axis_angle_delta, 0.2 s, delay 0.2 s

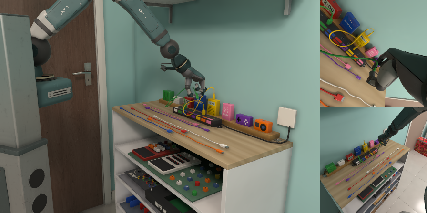R 420 -503 134, -12 -20 -97, 79 -62 3, 2, tips 18 34 106, 19 57 108, 7 45 63. Base. Camera -671 -816 376, 89 39 -24, 41 -91 1

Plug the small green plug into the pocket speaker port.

position: 4.1 8.9 0.4; rotation: 0.08 -0.97 0.24 7.2; gripper: 0.0; thumb: 0.2 1.4 -0.7; index: 0.3 -1.4 -0.8; middle: 0.0 0.0 0.0
base: 0.0 0.0 0.0
